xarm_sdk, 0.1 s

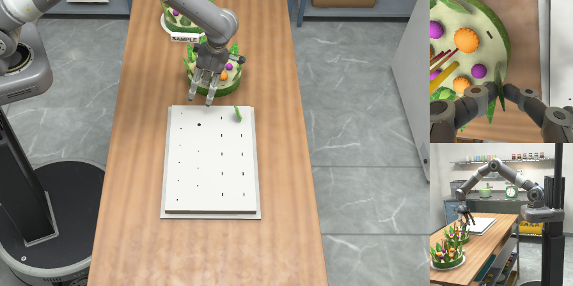R 643 -150 113, -4 28 -96, -60 -77 -20, 3, tips 0 -15 175, 30 96 176, 0 10 178, -30 95 176. Base. Camera 182 -1234 1293, 25 55 -80, 92 -40 1
arm.set_servo_cartesian([643.4, -149.8, 113.1, -168.2, 11.4, -35.4])
arm.set_gripper_position(14)
arm.move_thumb(0.0, -15.5, 175.4)
arm.move_index(30.3, 95.9, 175.9)
arm.move_middle(0.0, 10.4, 177.7)
arm.move_ring(-30.3, 95.0, 176.4)
base.move(0.0, 0.0, 0.0)

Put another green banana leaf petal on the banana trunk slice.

arm.set_servo_cartesian([643.7, -149.3, 105.3, -168.2, 11.3, -35.5])
arm.set_gripper_position(1)
arm.move_thumb(0.0, -8.1, 172.6)
arm.move_index(30.3, 95.6, 176.1)
arm.move_middle(0.0, -0.4, 173.0)
arm.move_ring(-30.3, 95.4, 176.3)
